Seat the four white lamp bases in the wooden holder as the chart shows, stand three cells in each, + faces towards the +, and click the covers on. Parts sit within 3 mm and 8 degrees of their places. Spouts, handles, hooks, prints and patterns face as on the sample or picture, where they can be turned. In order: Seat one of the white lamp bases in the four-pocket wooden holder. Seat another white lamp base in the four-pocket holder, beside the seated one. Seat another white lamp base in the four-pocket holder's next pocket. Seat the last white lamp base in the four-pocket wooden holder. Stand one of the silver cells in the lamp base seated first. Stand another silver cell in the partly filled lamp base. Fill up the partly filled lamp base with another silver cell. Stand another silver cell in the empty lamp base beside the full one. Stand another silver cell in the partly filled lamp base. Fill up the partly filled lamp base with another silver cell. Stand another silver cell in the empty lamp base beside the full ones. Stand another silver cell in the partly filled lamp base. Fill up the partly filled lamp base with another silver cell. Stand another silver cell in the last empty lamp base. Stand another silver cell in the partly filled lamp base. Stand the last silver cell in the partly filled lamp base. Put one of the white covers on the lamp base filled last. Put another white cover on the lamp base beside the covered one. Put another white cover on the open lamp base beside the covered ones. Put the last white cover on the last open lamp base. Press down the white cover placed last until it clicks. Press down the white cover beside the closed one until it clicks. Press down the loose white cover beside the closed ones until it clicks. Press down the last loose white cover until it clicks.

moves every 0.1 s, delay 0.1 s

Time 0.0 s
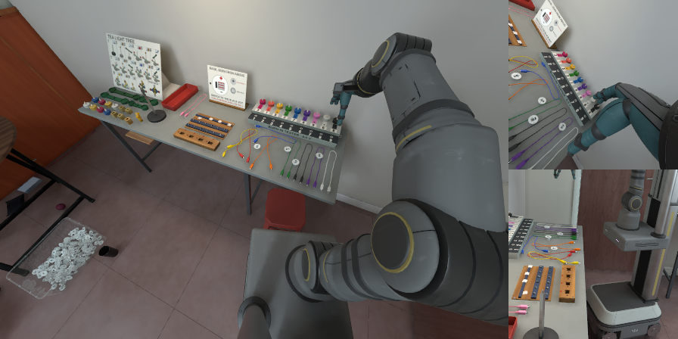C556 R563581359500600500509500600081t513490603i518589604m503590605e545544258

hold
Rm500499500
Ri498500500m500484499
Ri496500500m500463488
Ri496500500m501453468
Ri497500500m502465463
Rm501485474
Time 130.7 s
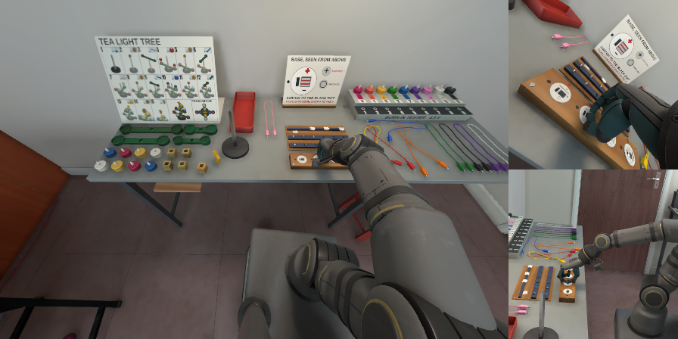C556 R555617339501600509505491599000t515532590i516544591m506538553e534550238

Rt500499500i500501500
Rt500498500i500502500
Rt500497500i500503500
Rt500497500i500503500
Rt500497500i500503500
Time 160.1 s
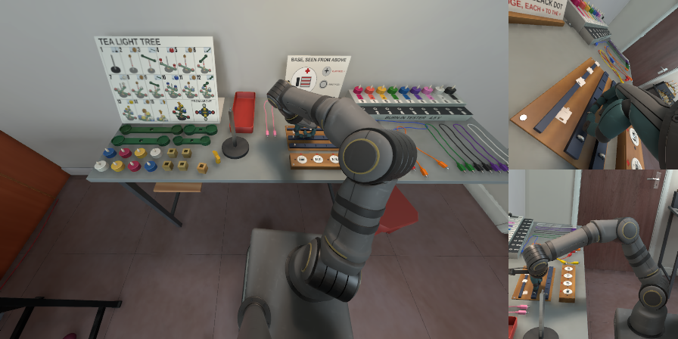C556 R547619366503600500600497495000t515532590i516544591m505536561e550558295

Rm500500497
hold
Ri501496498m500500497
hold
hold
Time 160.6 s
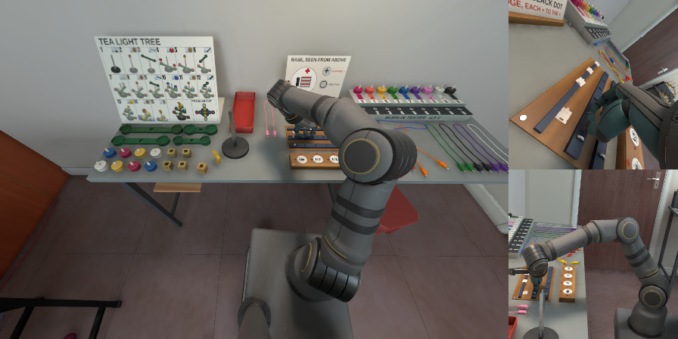C556 R547619366503600500600497495000t515532590i516544591m505537556e550558295

R500496500m500500498
R500492500
R500485498500496500500
R500481494500490500500m500501499
R500482487501480499500
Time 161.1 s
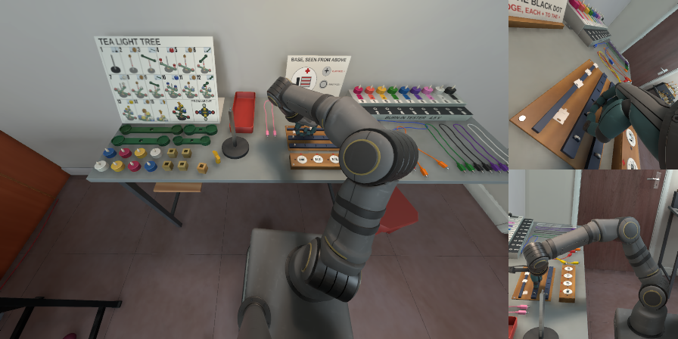C556 R547617366503600500600497497000t515532590i516544591m505537554e549557294

R499488480501470499500
R499494476501462499500
R499498473501459499500
R499501473501458499500
R499501472501458498500
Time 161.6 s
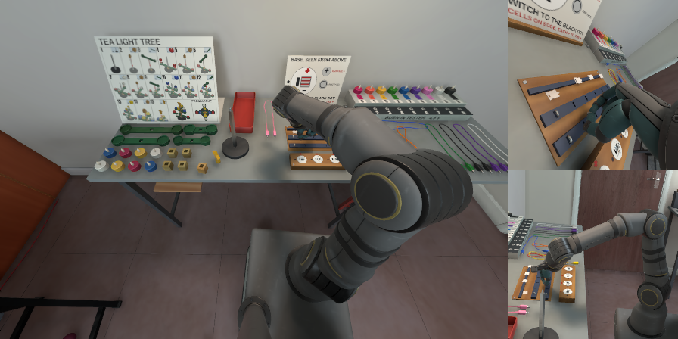C556 R546613358504600503592496540000t515532590i516544591m505538553e544548274

R500500473501458498500
R500498474502457499500
R500498475503457499500
R499498475503457499500
R499499475502458499500
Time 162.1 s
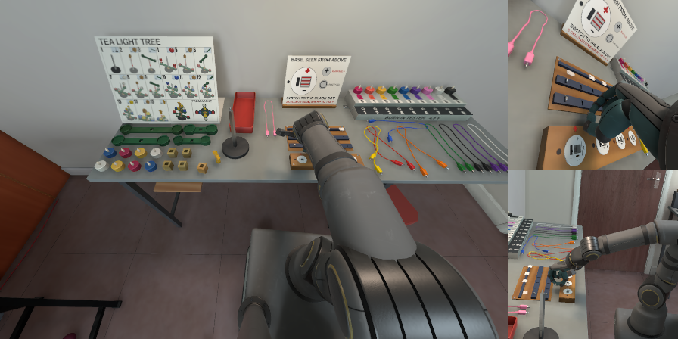C556 R546613347503600506555493583000t515532590i516544591m505538553e528548247

R499499476501460499500
R500500481501467499500
R500500486501476499500
R501501492500485500500
hold
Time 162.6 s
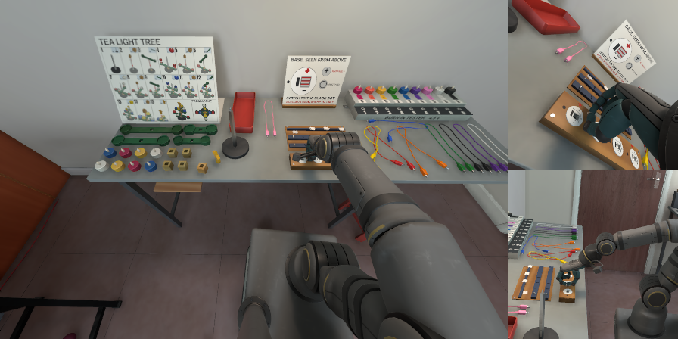C556 R545613339501600509512490599000t515532590i516544591m505538553e538551233

hold
hold
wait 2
R500500501
R498501501
R496502501
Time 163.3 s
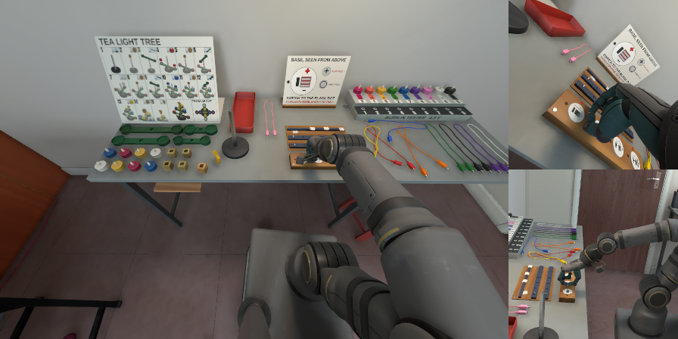C556 R545613339500600509508491599000t515532590i516544591m505538553e540551232

R495503500500500499500
R494504500
R494504500
R494505501500499500500
R495505501
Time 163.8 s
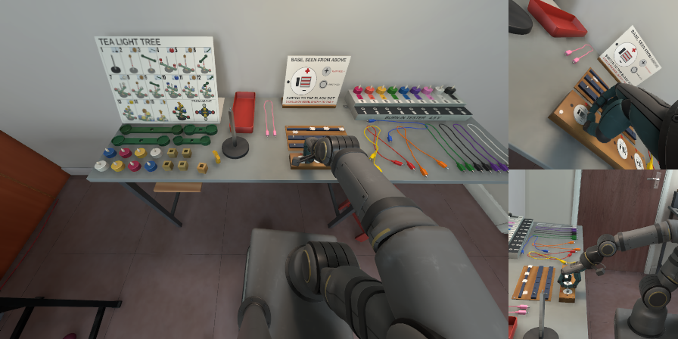C556 R543615339501600509508491599000t515532590i516544591m505538553e540551232

R496505501
R497504501
R499503502t501503499
R500503502
hold
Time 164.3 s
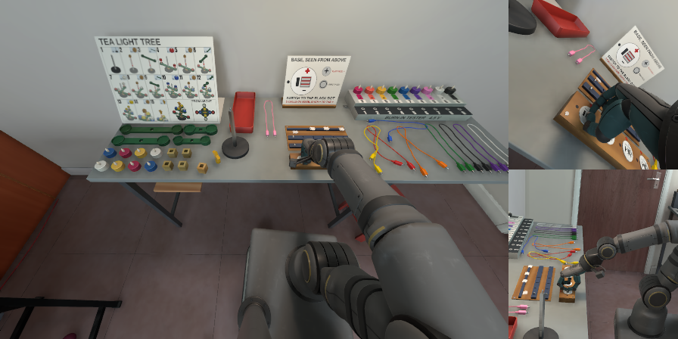C556 R541616339501600509507491599000t515532590i516544591m505538553e539551233

hold
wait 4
R500501501
hold
hold
hold
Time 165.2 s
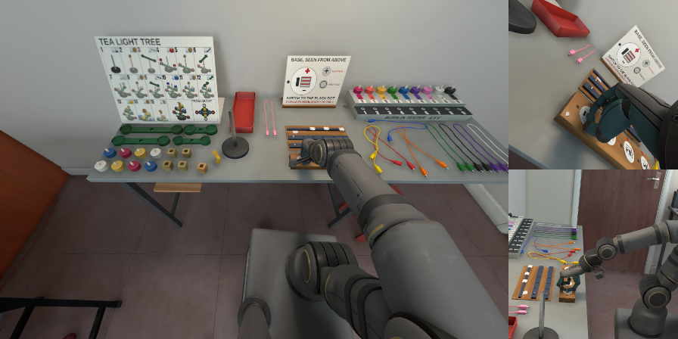C556 R541617339501600509507491599000t515532590i516544591m505538553e539551234

Rt500502499i500498499
Rt500499500i500501500
hold
Rt500498500i500502500
Rt500497500i500503500
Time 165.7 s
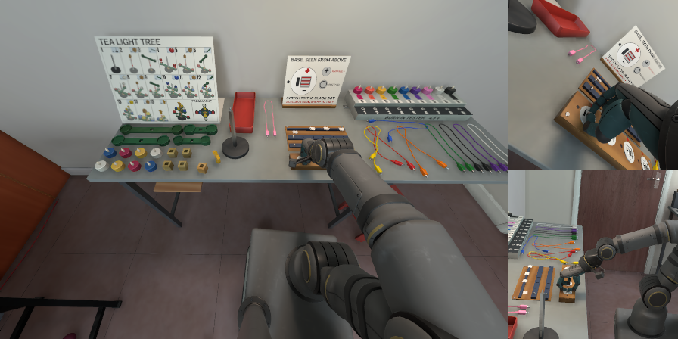C556 R541617339501600509507491599000t515532590i516545591m505538553e539551234

Rt500496500i500503500
R501500501
Rt500497501i499502501
R501498501t500497501
R500496501t500497501i500501500
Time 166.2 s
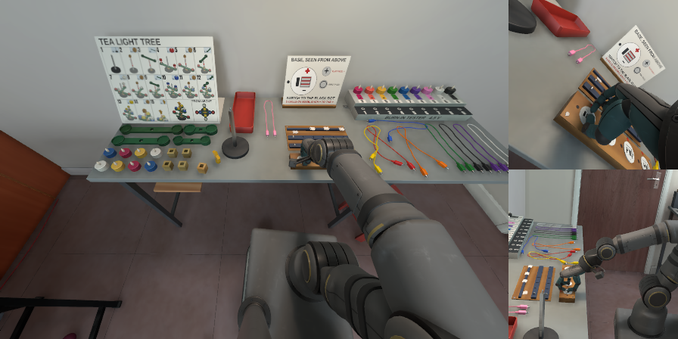C556 R541617339501600509507491599001t515529589i516548591m505538553e539551234

R500494502501505500500t500496501i500501500
R499491504501511501500t500499501i500502500m500500501
R499492507502521502500t500501500m500499505
R498495510502530504500t500502500m500500505
R497499512503536504500i499501500m500500505
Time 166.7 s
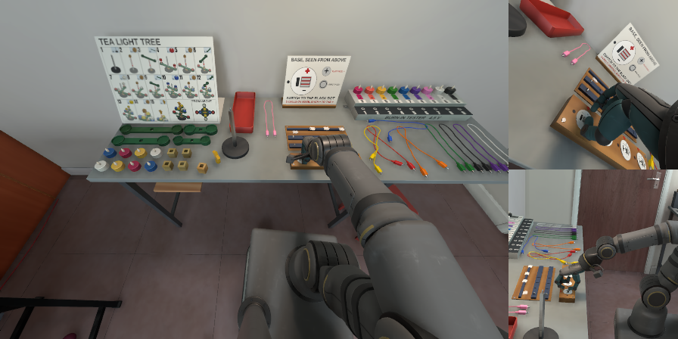C556 R541614340501600510517490598005t515526591i516550591m505537555e536551234

R496501513503540505500m500500505
R496503513503541505500
R496503514503542505500m500500502
R496503514503542505500m500500501e477500533
R496502514503542505500
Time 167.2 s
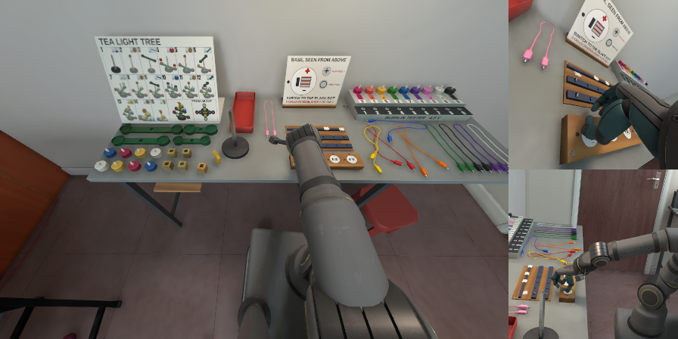C556 R540614345501599513564490576004t515527590i515551592m505537562e521551241

R496502514503542505500
R496501514503542505500
R496501514503542505500e485504543
R496501513503540504500
R497502511503534504500
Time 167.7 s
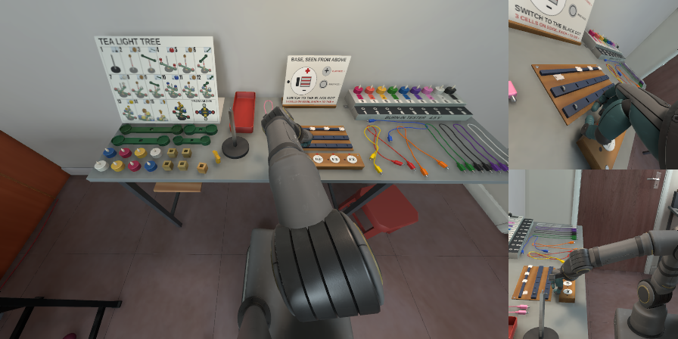C556 R538615350503599516595493529004t515527590i515551592m505537562e515551257

R498503508502526503500
R499503505501516502500
hold
R500501501500503501500
hold
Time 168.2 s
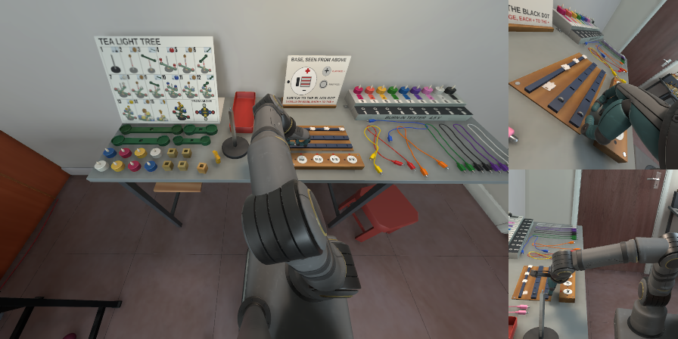C556 R537616353505598517600496495004t515527590i515551592m505537562e508556267

hold
R501501504
R501504507
R501506509
R501508508
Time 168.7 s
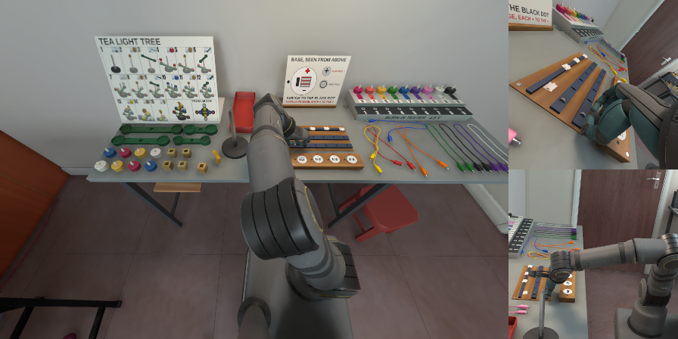C556 R537616355505598517600496494004t515527590i515551592m505537562e508556268

R501508505
R501507503
hold
hold
hold
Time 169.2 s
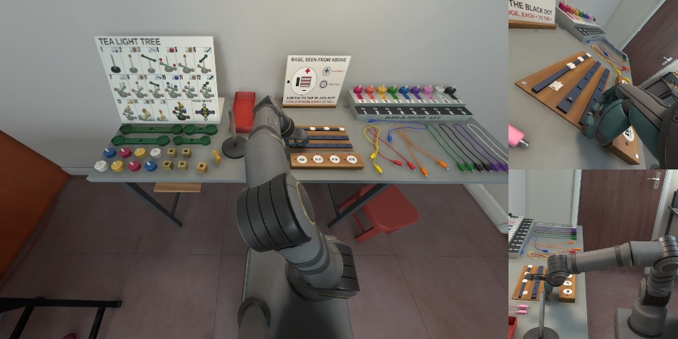C556 R537619356505598517600496494004t515527590i515551592m505537562e506557270

Rt500502500i500497500
Rt500504500i501495500
Rt500504500
Rt500504500i501495500
Ri501495500
Rt500503500i500496500
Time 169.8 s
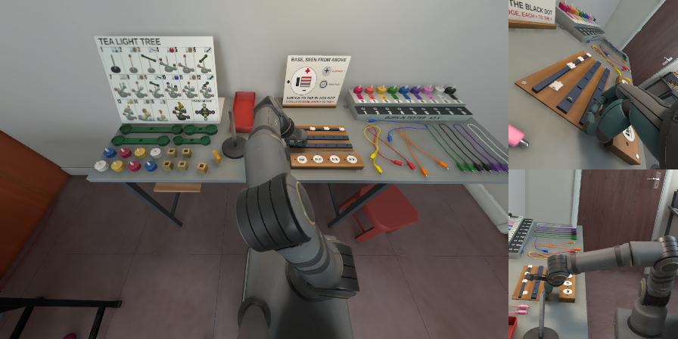C556 R537619356505598517600496494000t515532590i516546592m505537562e506557270

Rt500500499i500499499
R500501500t500502498i500498498m500500499
Rt501503497i501496497m500500497
hold
Rt500504499m500500497
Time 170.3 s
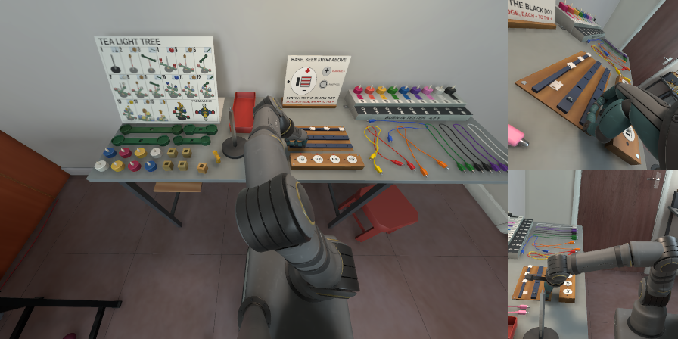C556 R537619356505598517600496494000t515532589i516544591m505537560e506557270

Rm500500497
hold
Rm500500497
hold
R501499501
R501496501m500500498
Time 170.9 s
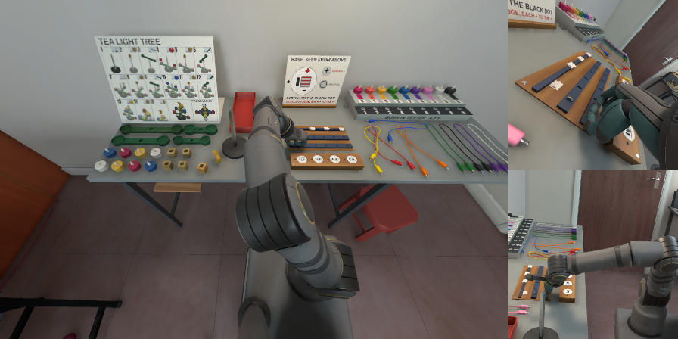C556 R537619356505598517600496494000t515533590i516544592m505537555e506557270

R501492500500499500500
R501485498499495500500
R502481496499489499500t501503498m500501499
R505482492499479497500e527482474
R507488487498470496500e535479464
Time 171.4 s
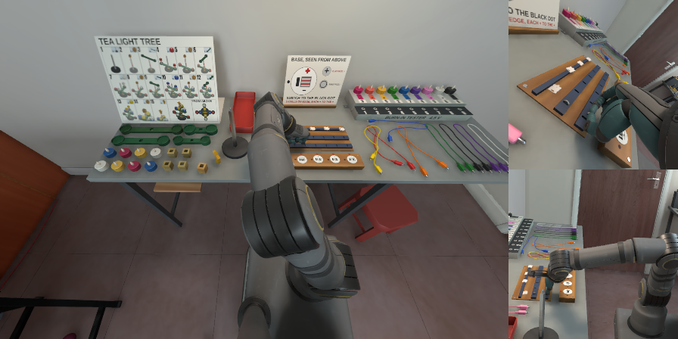C556 R537615355504598517600496501000t515533590i516544592m505537553e508556268

R508495484498463495500e533483457
R509500483497459495500e523491454
R508502483497458495500
R508501483497457495500
R508500483498458495500
